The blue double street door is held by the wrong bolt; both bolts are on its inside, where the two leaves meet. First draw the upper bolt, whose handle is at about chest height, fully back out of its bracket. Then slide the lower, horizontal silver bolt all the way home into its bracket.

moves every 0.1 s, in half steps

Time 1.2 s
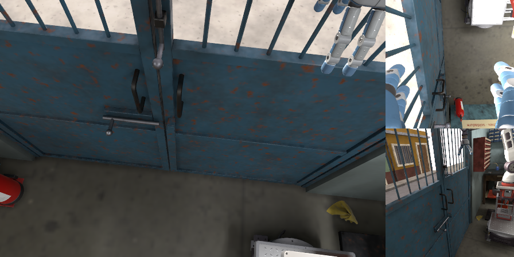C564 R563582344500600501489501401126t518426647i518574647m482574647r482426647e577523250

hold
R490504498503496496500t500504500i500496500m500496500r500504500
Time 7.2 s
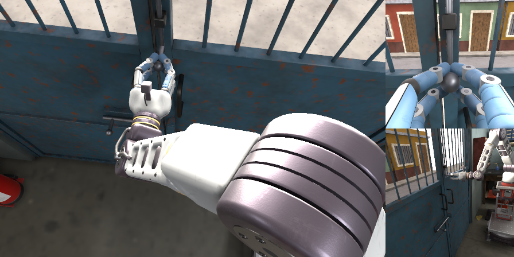C564 R479626360510500599599500490000t519494647i518508647m482507647r482493647e520550265

R502560500t499520489i500476486m500477486r500523486
R502558500t499528483i500465477m500466477r500533477
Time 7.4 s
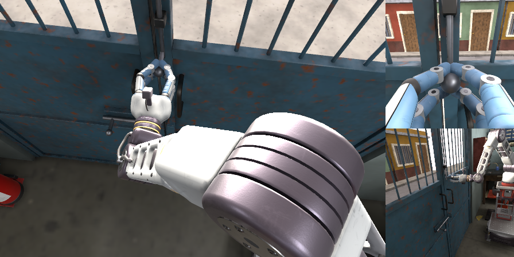C564 R479631360510500599599500490000t519496647i518507646m482505646r482494646e517554266

R502546500i500466477
R502538500t499525484
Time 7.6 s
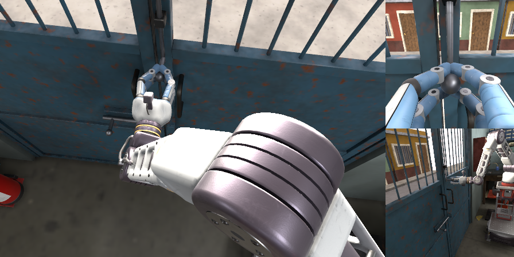C564 R479636360510500599599500490000t519497647i518506646m482504645r482495645e515557268

R502524500m500469479
R502514500
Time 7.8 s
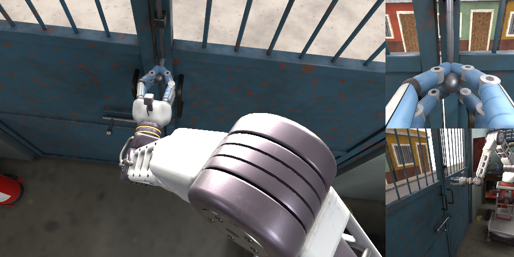C564 R479637360510500599599500490000t520497647i518506646m482504645r482495645e514558269

Rt499526484
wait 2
R502508498t499521486i500472481m500473482r500527482
R502504498t499502495i500492493m500494494r500507494
R502500498t499483500i500517500m500519501r500482501
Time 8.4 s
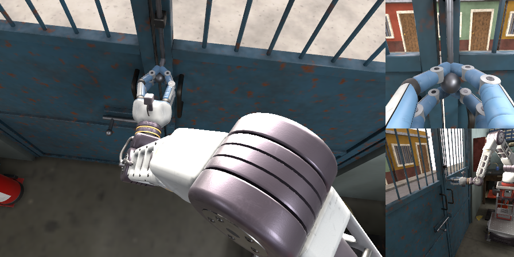C564 R479637360510500599599500490000t520496646i518506645m482505645r482495645e514558269

R502496498t499477501i500527502m500528502r500472502
R500494498t499479502i500527503r500474503
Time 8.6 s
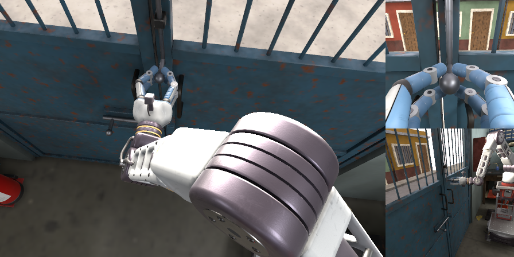C564 R479637360510500599599500490007t519488645i518511644m482511644r482489644e514557269

R498492498t500483500
R498496481t500491500i500506500
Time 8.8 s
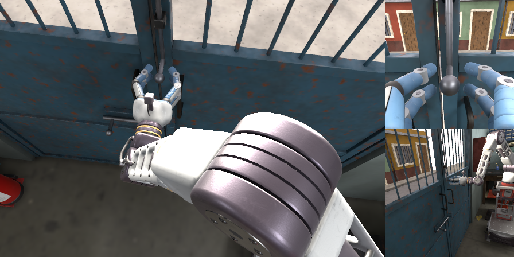C564 R479636360510500599599500490044t518472647i518531647m482531647r482469647e515557268

R495498462500500502500
R490506439500500510500t500499500
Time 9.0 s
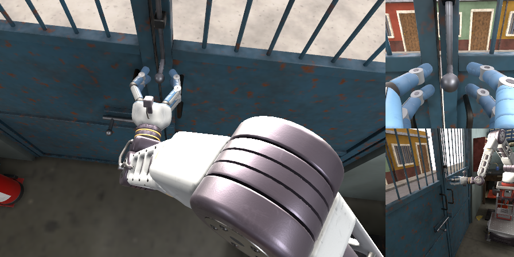C564 R479636356510500599599500490050t519467647i518533647m482532647r482468647e514556266

R482516427502502521500
R470530427502502531500
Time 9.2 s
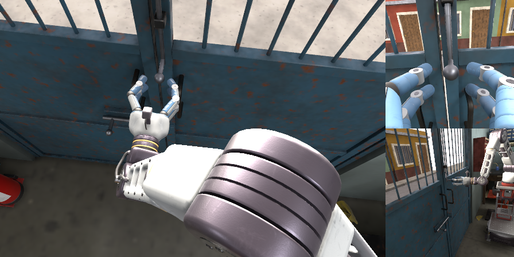C564 R477637349510501599599507490050t519467647i518533647m482532647r482467647e512556262

R459546439500500539500
R452558454500500541500
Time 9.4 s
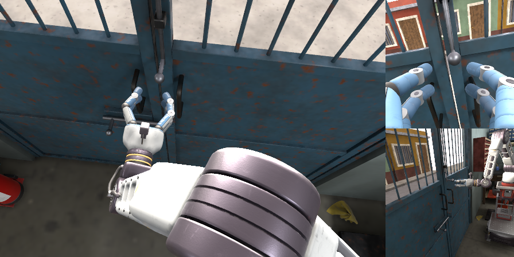C564 R473642343510502599598520490050t519467647i518533647m482532647r482467647e508558259

R450564466500502541500
R446568475500502541500
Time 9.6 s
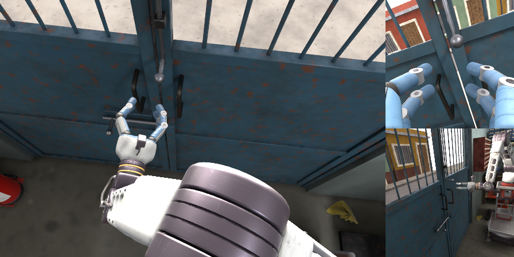C564 R468648339510503599594533490050t519467647i518533647m482532647r482467647e503563258

R447570481500500543500
R446572485502500541500
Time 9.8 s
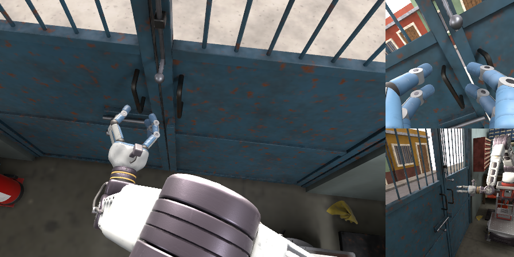C564 R463655337510504599588547489050t519467647i518533647m482532647r482467647e498569257

R447572489502500541500
R444574493500500541500
